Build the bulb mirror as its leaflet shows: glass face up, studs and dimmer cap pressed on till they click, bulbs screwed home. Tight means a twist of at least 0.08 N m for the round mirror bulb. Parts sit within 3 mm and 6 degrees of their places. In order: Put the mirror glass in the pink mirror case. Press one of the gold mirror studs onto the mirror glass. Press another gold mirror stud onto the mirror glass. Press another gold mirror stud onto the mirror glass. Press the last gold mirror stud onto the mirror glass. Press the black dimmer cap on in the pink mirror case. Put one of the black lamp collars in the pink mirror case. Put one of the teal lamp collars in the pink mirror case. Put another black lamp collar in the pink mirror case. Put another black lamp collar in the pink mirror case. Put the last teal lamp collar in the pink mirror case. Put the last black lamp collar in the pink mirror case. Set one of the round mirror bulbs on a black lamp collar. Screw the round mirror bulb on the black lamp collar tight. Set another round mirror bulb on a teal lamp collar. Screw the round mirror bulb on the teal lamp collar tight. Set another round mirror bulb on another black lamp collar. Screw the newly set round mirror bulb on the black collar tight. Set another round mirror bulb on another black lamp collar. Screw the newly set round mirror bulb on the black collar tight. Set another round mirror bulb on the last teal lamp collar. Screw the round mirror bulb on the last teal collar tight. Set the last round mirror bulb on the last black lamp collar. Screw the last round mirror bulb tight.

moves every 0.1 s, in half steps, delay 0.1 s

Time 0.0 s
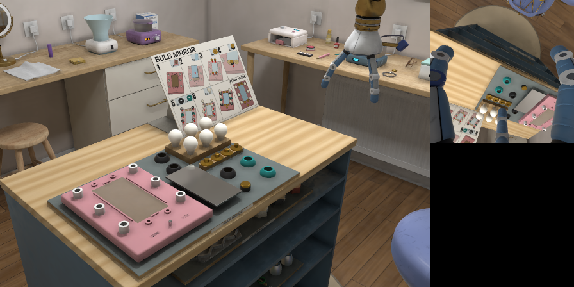C528 R591601522500600501429500430142t500418647i571541647m429541647e640534457

hold
R500494500
R500480500e500482500
R500464500e500464500
R500456500e500456500
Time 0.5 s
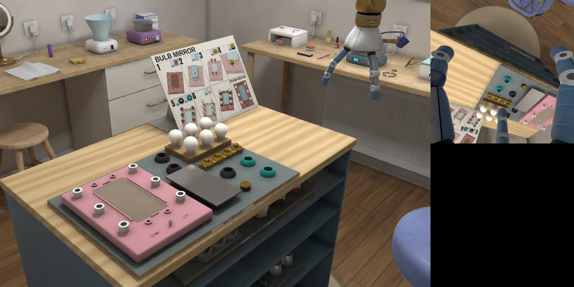C528 R591598522500600501429500430142t500418647i571541647m429541647e640533457

R500460500e500458500
R500468500e500462500
R500484500e500478500
hold
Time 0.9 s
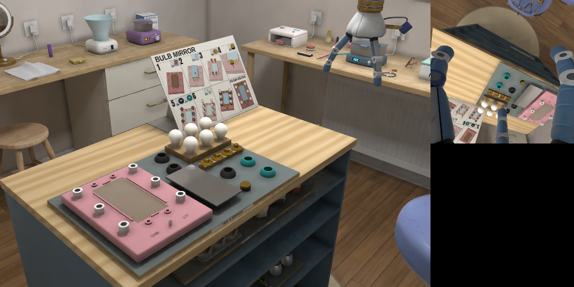C528 R591590522500600501429500430142t500418647i571541647m429541647e640524457

R500498500
hold
hold
hold
B502502500
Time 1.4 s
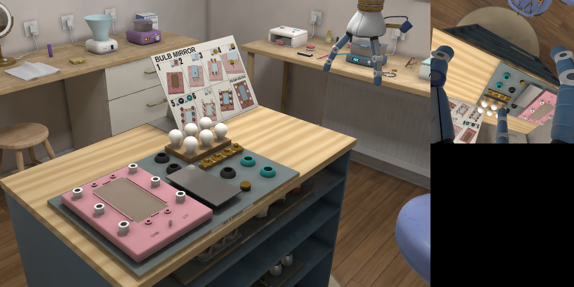C528 R591590522500600501429500430142t500418647i571541647m429541647e640523457

B508506499
B514511498
B520516498
B525520497
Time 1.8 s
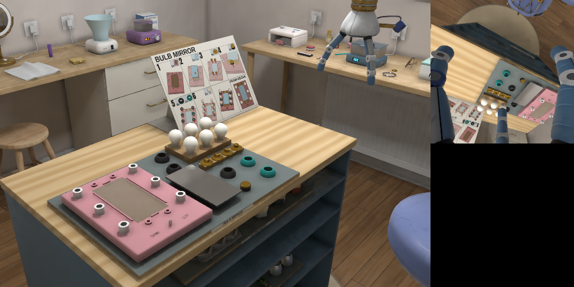C528 R586590523500600500428500430142t500418647i571541647m429541647e636523457

B530524497
B535528496
B539531496
B542534495
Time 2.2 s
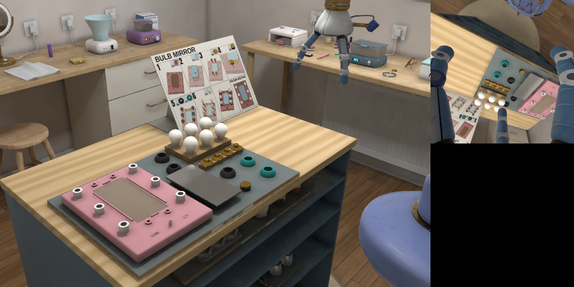C528 R569590524500600501428500431142t500418647i571541647m429541647e619523458

B544535495
B545536495
B547538499
B546535496
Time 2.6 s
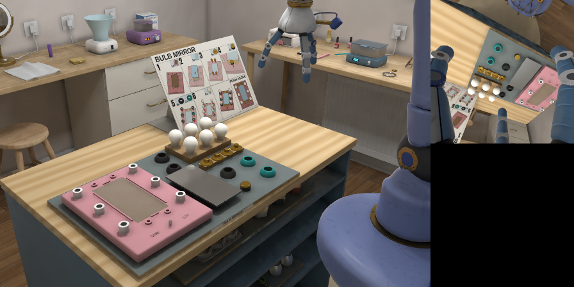C528 R541588520500600502428501431142t500418647i571541647m429541647e588524462

B545529488
B539526487
B535529496
B531527498
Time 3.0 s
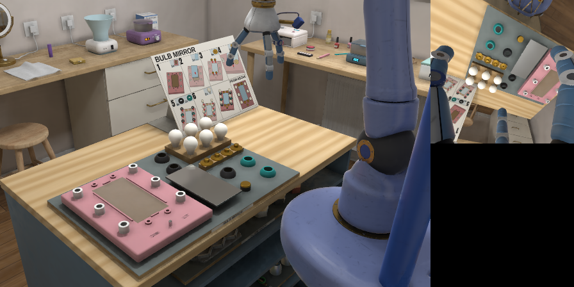C528 R521589529500600501425501433142t500418647i571541647m429541647e564525469

B526523499
B520518500
B515514500
B509508500
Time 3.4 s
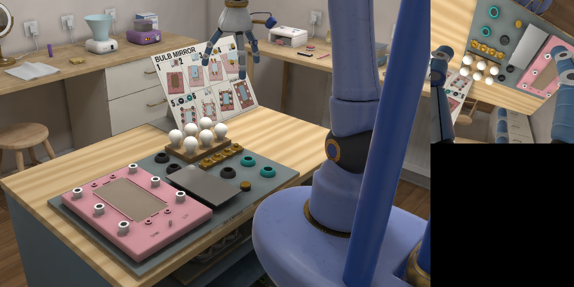C528 R510589530500600501425500434142t500418647i571541647m429541647e552525470

hold
hold
hold
hold
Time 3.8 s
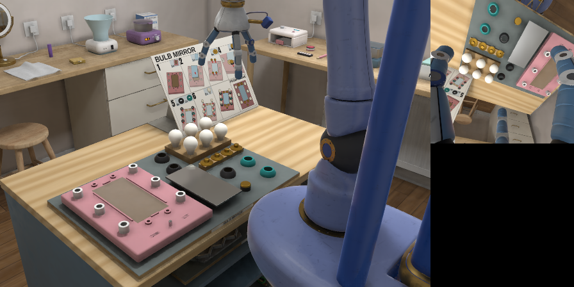C528 R509589531500600501425500434142t500418647i571541647m429541647e551525470

hold
hold
R489520494
R481540483498498498500
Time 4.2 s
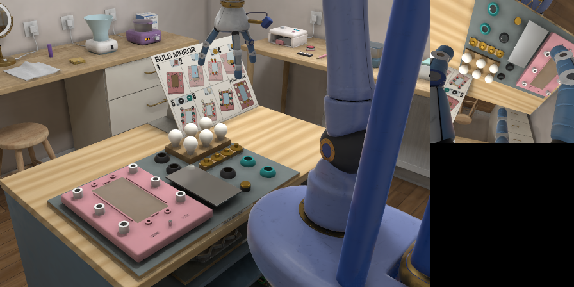C528 R508591530500600501425500434142t500418647i571541647m429541647e551525469

R473558474
R468572467500498500500
R463586459500496500500
R458596452500496500500
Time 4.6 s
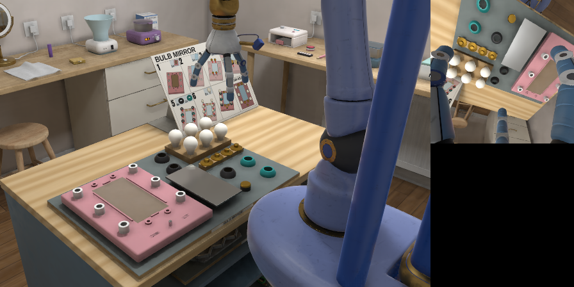C528 R502607522500600500427500432142t500418647i571541647m429541647e549525469

R457600450500496500500
R457600450500496502500
R458602452500496502500
R461602458
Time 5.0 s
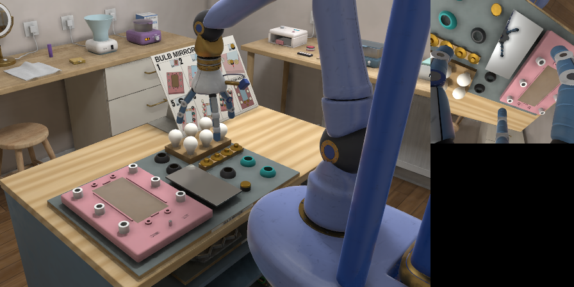C528 R493629510500600500429500430142t500418647i571541647m429541647e543527473

R468598467500496500500
R478594475
R486582486500498502500
R491568495500498502500
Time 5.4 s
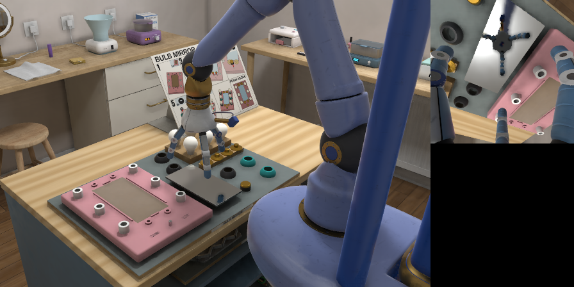C528 R489650504501600500430501429142t500418647i571541647m429541647e533533480

R494552499500498502500
R494538501500498502500
R496520503
hold
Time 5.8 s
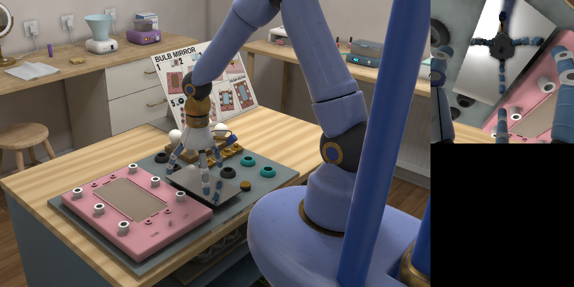C528 R488658504500600500431500428142t500418647i571541647m429541647e530536484

R496502503
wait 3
R494502503
R493504505
R493504505
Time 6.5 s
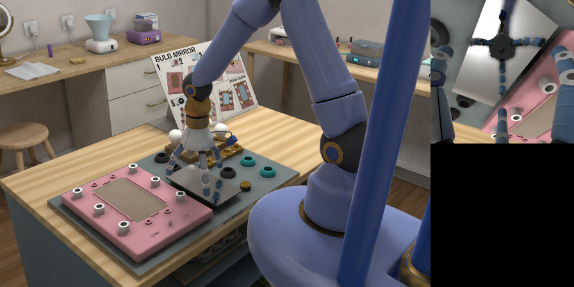C528 R488658504500600500431500428142t500418647i571541647m429541647e529536484

hold
hold
R496504501
R496520499
R497534496
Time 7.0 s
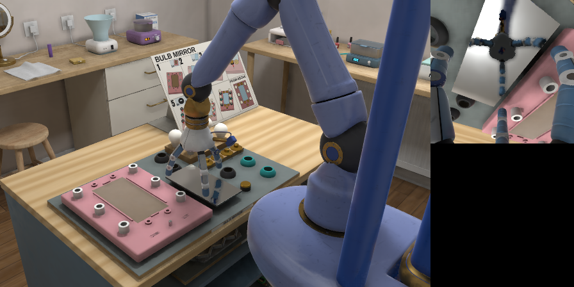C528 R488660504500600500431500428142t500418647i571541647m429541647e528537485

R496536499
R496530501
R498518502
hold
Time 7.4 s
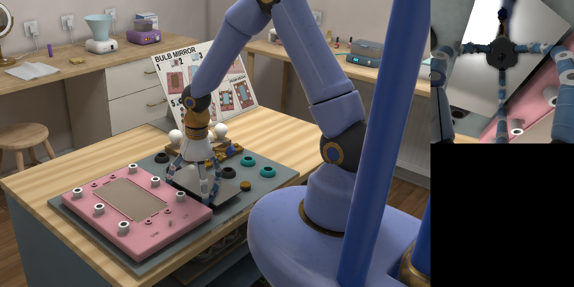C528 R488666503500600500431500428142t500418647i571541647m429541647e525540487

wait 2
Rt500503500i498499500m502499500
Rt500508500i493496500m507496500
Rt500512500i490494500m510494500
R496502503498500498500t500511500i490494500m510495500
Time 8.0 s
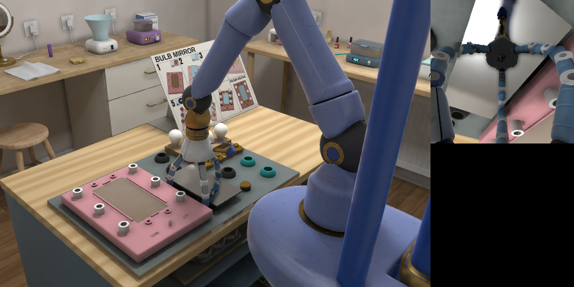C528 R488666503500600500431500428141t500422647i568539647m432539647e525540487

Rt500500501i502501500m510494500
R496502503500500500500t500496500m510493500
Rm510492500
R496502503t500504501i495497501m501497501
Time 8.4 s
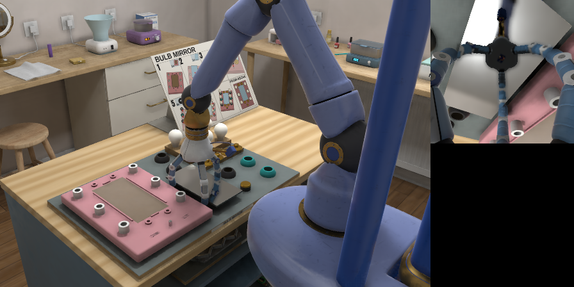C528 R488666503500600500431500428132t500422646i566539647m443535646e525540487

Rt500512503i488493502m503497502
Rt500517503i482489502m508493502
R496498503t500516503i486490502m511491502
R496482503i490490502
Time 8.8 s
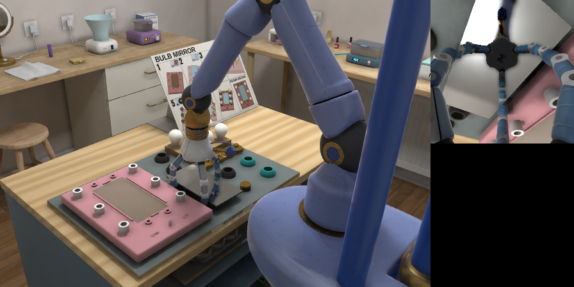C528 R488666503500600500431500428124t500424647i558537648m445534647e525540487

R494460503t500513502i493489502m510490501
R486438500i495489502m508489501
R472428492
R442450479
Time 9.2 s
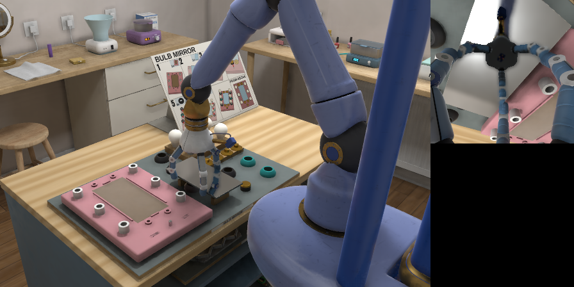C528 R486655503500600500431500428122t500423646i558535648m447534648e530535482

R414478468i494490501m506489501
R399494464t500515503m505488501
R399498462
R399502462i495490501m505488500
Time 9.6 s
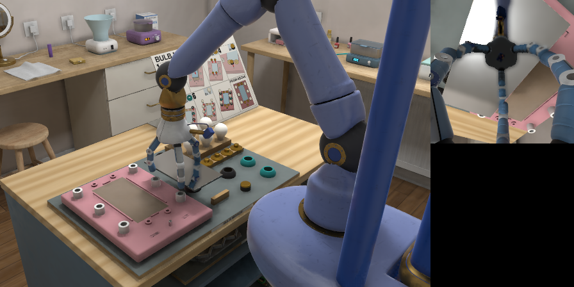C528 R468650495501600500431500428122t500423646i558534648m446533648e521539480

R399502462
R400504462i497489501m505488500
R409510464
R433528474
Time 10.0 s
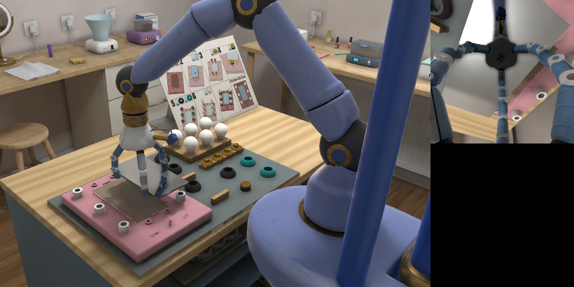C528 R450650487501600499431500428122t500423646i558534648m446533648e511546479

R457544487i497490501m503488501
R477544496
R490534500
R496520501
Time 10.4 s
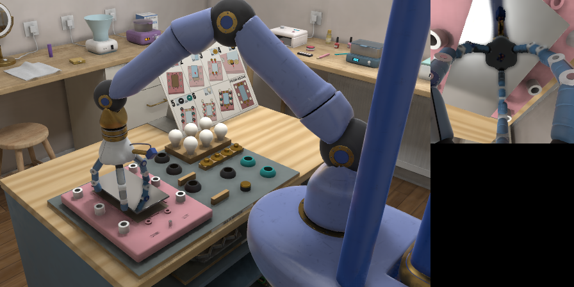C528 R440659483501600499431500428123t500422646i558534648m446532648e502555479

hold
hold
hold
R494500501500498500500
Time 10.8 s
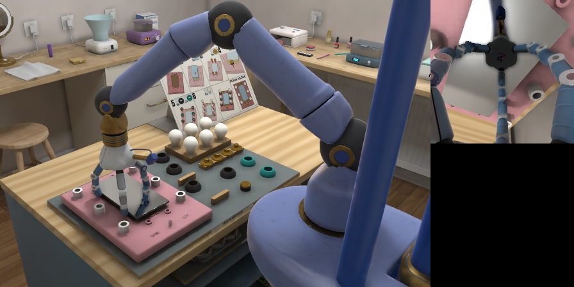C528 R440660483500600499431499428123t500422646i558534648m446532648e502555479

R492500499500496500500
hold
Rt499517503i498490500m504489500
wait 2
R496502501
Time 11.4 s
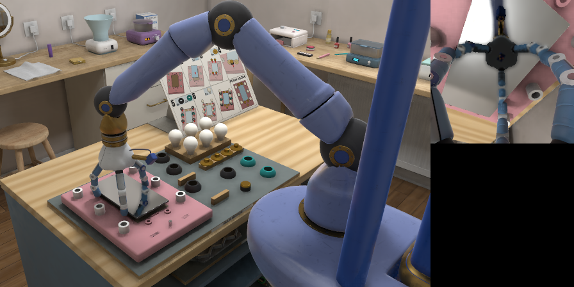C528 R440661482500600499432499427123t500422646i559533648m446532648e501555479

hold
hold
R496500503
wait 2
R494502501t499513503i497494501m504494500
Rt500504501i499498500m501497500
Rt500499500i501500500m499500500
Rt500498500i501500500m498500500
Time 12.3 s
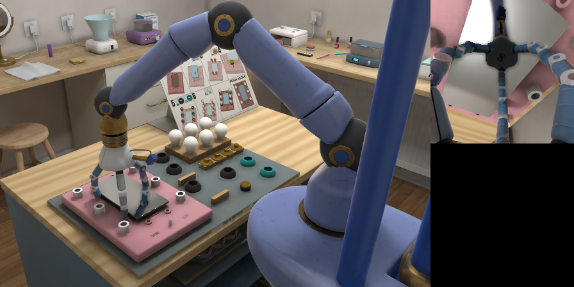C528 R440661482500600499432499427124t500421646i559534648m446533647e501555479

Rt500498500i502501500m498500500
Rt500498500i504502500m495503500
Rt500500501i506504500m490505500
Rt500502501i505503499
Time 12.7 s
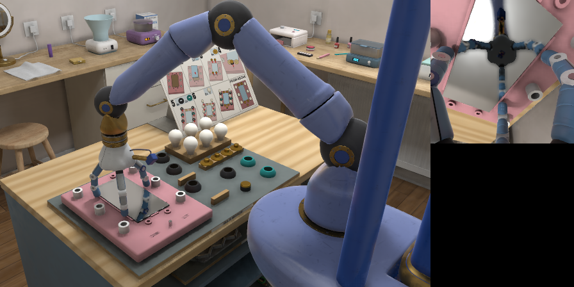C528 R440660482500600499432499427130t500419646i562535648m442534648e501555479

Rt500504501i503502499m493503499
hold
hold
Rt500501500
hold
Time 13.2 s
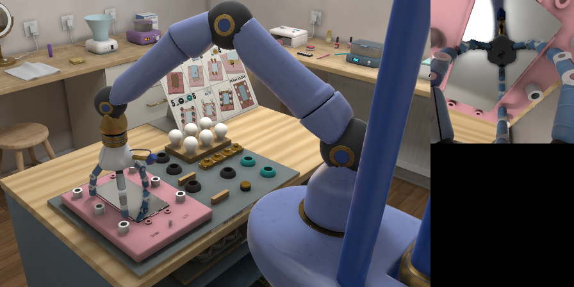C528 R440661482500600499432500427137t500423647i566538647m434538647e501555479

hold
R496490503t500506500i496498500m504498500
R497476505t500511500i491495500m509495500
R502466510500506500500t500511500i490494500m510494500
R509462517500512500500t500508500i491495500m509495500
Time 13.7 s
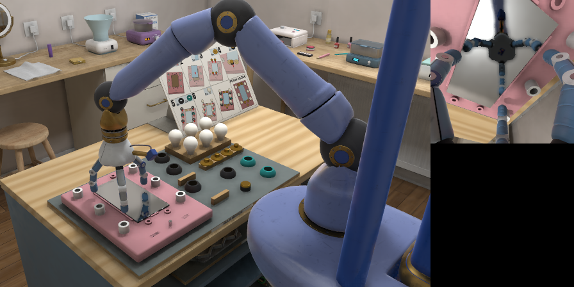C528 R440657483500600499432499427123t500431647i560535647m440535647e503553478

R521464531500516498500t500505500i490495500m509495500
R533472543500520498500t500505500i490494500m510494500
R539480550500522500500t500505500i490494500m510494500
R541486550500524500500t500507500i490494500m510494500
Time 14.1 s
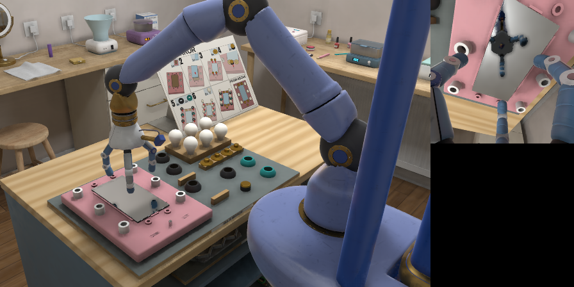C528 R447649490500600500422500437100t500438647i549528647m451529647e508548479

R541492550500526498500t500508500i490494500m510494500
R539496550500524498500t500508500i490494500m510494500
R538500546500524498500t500508500i490494500m510494500
R536500547500526498500t500508500i489494500m511494500
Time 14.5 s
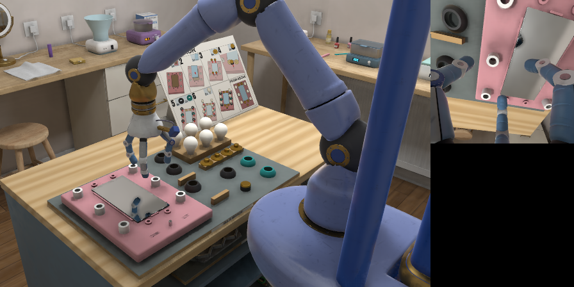C528 R458647502500600500411500455074t500449647i536521647m463521647e516543482

R534500545500526500500t500510500i489494500m511494500
R534502545500524500500t500512500i489494500m511494500
R536502545500524498500t500512500i490494500m510494500
R536502545500524498500t500513500i495497500m505497500
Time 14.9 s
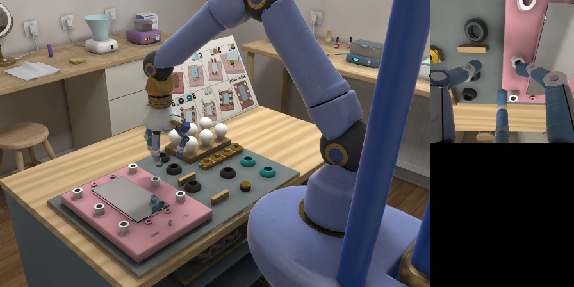C528 R466647511500600500404500473046t500462647i524514647m476514647e520541484

R536502545500526500500t500513500i496498500m504497500
R536502545500526500500t500504499i497498499m503498499
R536502547500524498500t500503498i493496497m508496497
R536504549500524498500t500503500i500499500m501500500
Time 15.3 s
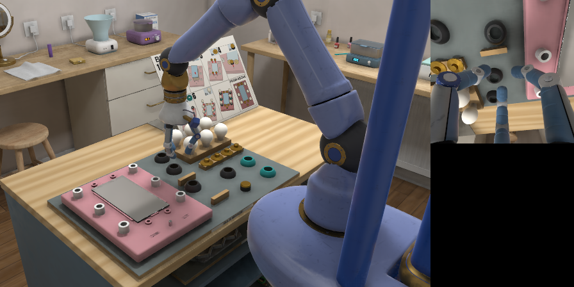C528 R474647520500600500401500490033t500472647i520512647m480511647e523541486

R538508548500524500500t500503500i498499499m502499499
R541510550500524500500t500506499i495497498m505497498
R541512550500524500500t500510496i489494494m511493494
R539518550502524500500t500499500i502501501m498501501
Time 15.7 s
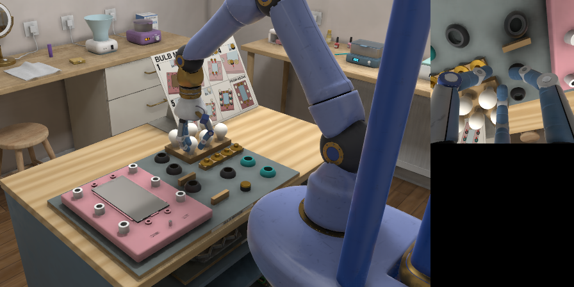C528 R484648530500600499400500508023t500476646i515509645m485509645e526541489

R534524545502520498500t500499502i507504503m493504503
R527528538500516498500m491505504
R519532527500512500500
R511532518500510500500
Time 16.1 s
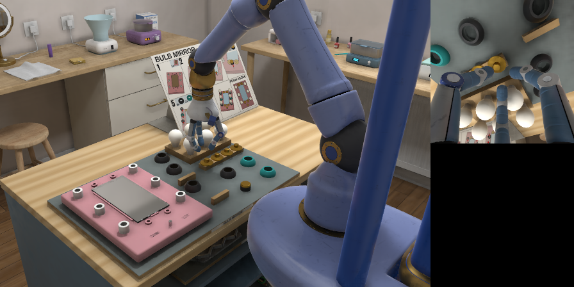C528 R491655539500600500403500523029t500477647i519511646m481511646e527544495

R504530510500506500500
R499524506
hold
R496506503
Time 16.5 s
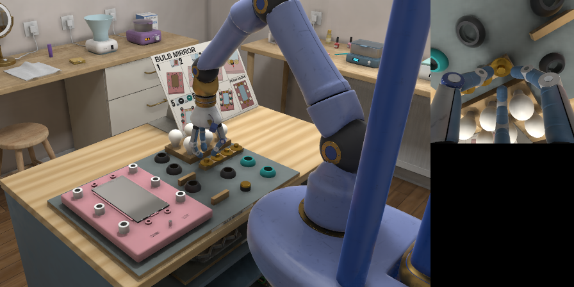C528 R492659540500600499403500526030t500477647i520511647m480511646e526546497

R496504503500502500500
R497502505
R497502505500500500500
hold
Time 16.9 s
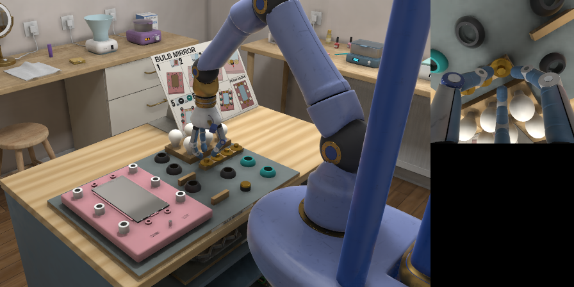C528 R492659540500600500404500527030t500477647i520511647m480511646e526546497

hold
R499518504t500505500i496498500m504498500
R501534504
R499530504t500505500i495497500m504498500
R496518503t500505500i495497500m504498500
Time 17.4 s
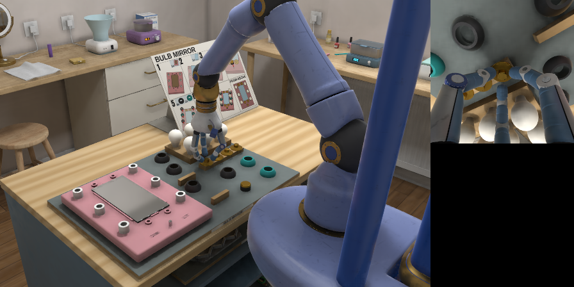C528 R493664540500600500404500527021t500482647i517510647m483510647e525548499

Rt500505500i495497500m504498500
R497504505t500505500i495497500m504498500
Rt500505500i495497500m505497500
Rt500500499i494497500m505497500
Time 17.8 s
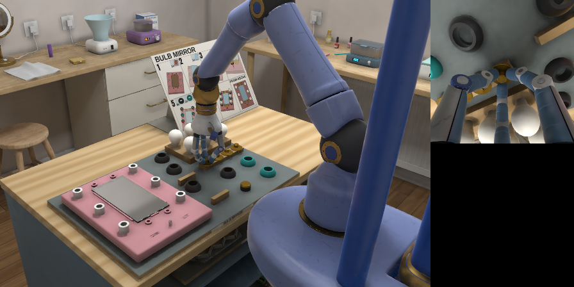C528 R493665539500600500404500527013t500486648i513507648m487508647e525549499

Rt500500499i494496499m505497500
Ri493496499m501500499
Ri492496498
R499506504t500504498i493496496m507496496
R499500506t500511495i486492491m516491492
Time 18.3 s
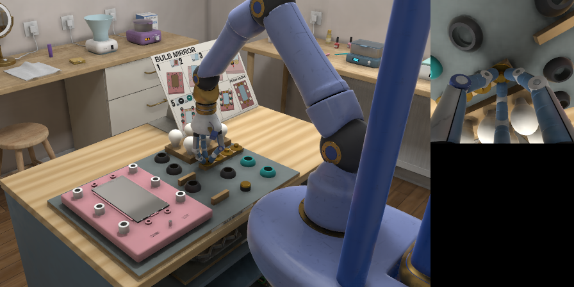C528 R492664539500600500404500527012t500485647i510506649m487507648e525548499

R497490505t500516492i480489486m523487487
R494474503500498500500t500517491i479488485m523487485
R486464498500496500500
R462460488500492500500m521486486
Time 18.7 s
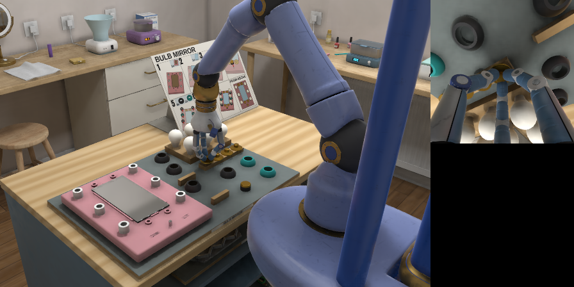C528 R492660539500600500403500526008t500486646i509504647m490507647e526546496

R439464475500488498500i479490485
R422474466500486498500
R410484460500484500500
R406492459500480500500i479490486m520485485
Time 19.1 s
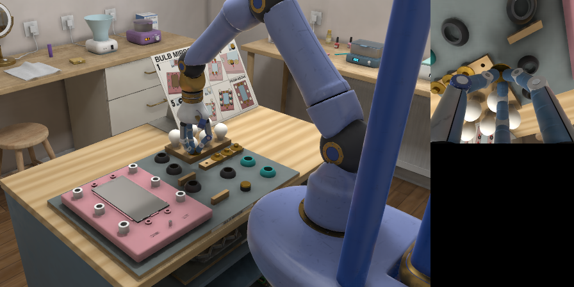C528 R479653532500600500401500517008t500486646i509504647m490507647e521546492

R404498459500478500500
R402500459498478500500
R404502459498478500500
R404504457500478502500
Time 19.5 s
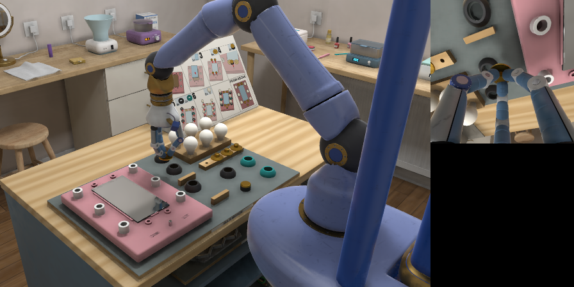C528 R461652523501600500400501502008t500486646i509504647m489506647e513550490

R402504457500480502500i479491486m520484485
R402502459500480502500
R402504459500480502500
R404506461500482502500
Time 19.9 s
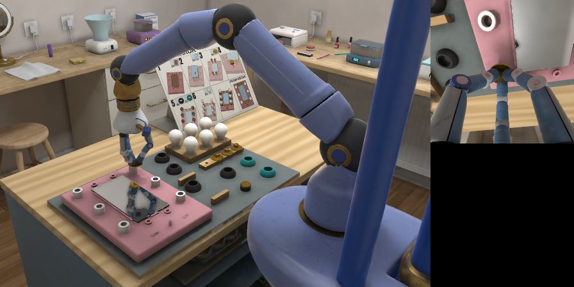C528 R438652512501600500401501484008t500486646i509504647m489506647e500562486

R409510464500484502500
R418514469500488502500
R431516477500490502500
R451520486t500517491i480491487m519483485
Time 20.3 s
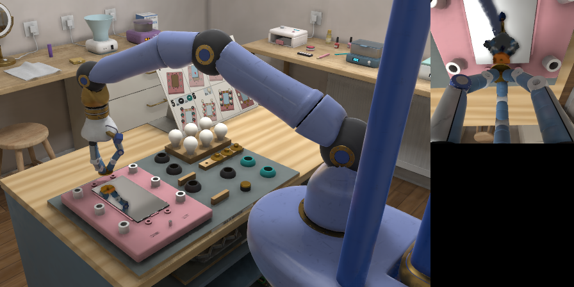C528 R423653504501600500403500475008t500486646i509504647m489506647e492572483

R469524495500496502500
R480518501
hold
hold
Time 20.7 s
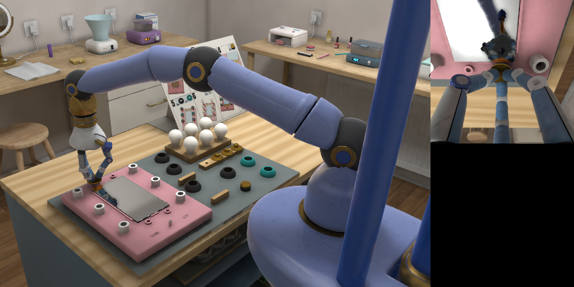C528 R418657501500600500404500471008t500486646i509504647m489506647e488579481

hold
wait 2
R491502506
hold
hold
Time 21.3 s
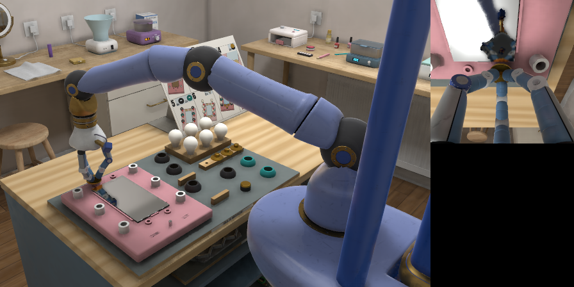C528 R418657501499600500404499471008t500486646i509504647m489506647e489579481

hold
R488504502
R488506500
R488510500i480492488m519482485
R490512502
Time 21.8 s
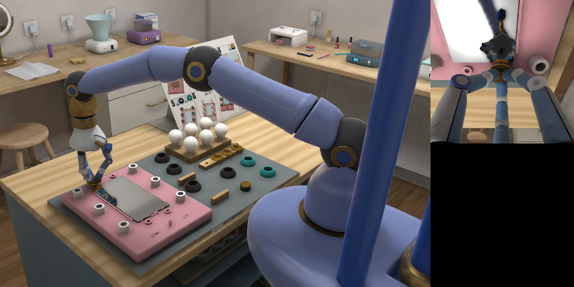C528 R418658501499600500404499471008t500486646i509504647m489506647e488579481

R490514504
R488514504
R488516504i482489488m520484485
R489520506
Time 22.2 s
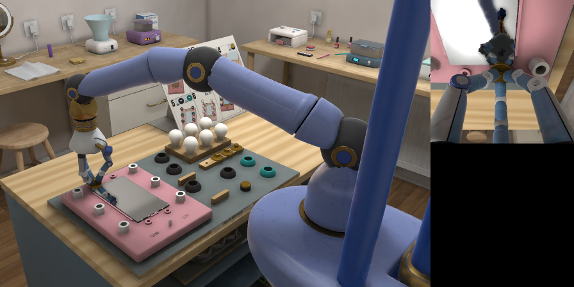C528 R418659501499600500404499471008t500486646i508505647m488504647e488579481

R489524506
R489528506
R491530506t500517491i480488485m523490485
R487504506500500500500
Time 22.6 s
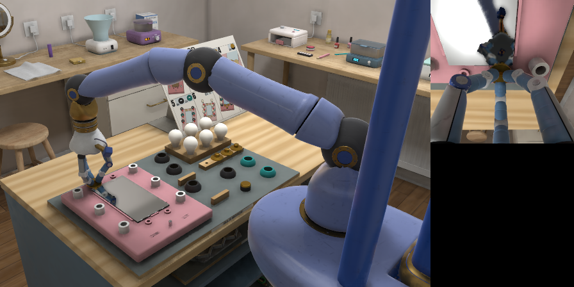C528 R417660500498600500404499471008t500486647i508505647m488504647e488579481

R487504506500500498500
hold
hold
hold
